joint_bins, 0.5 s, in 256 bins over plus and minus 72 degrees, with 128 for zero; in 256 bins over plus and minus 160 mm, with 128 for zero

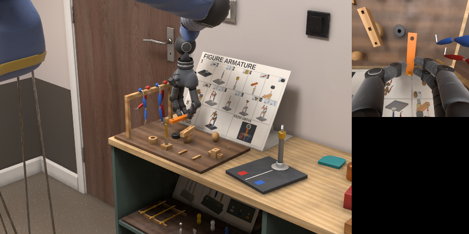R joints 67 20 -88 65 -74 -17 53, 865 -101 81, 1 0 -100, 20 98 0, 16, tips 0 -20 177, 15 18 178, -15 18 178. Torso joints 921. Base. Camera -769 -1290 825, 75 56 -35, 60 -80 -1

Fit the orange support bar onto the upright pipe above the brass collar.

146 144 108 155 132 144 92 1 128 128 128 128 128 128 128 128 128 128 128 128 128
